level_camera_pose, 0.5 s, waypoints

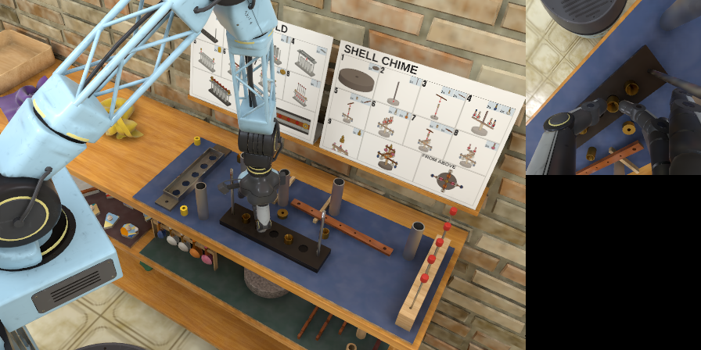R 5 1021 881, 1 100 -3, -21 3 98, 18, tips 0 -23 175, 30 105 172, 0 19 177, -30 94 176. Camera 1078, 1 70 72, 100 -1 0
R501755470501600497479503598018t500500500i500500500m500500500r500500500

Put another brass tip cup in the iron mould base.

R501756471502600497479503598003t500512496i500503498m500481493
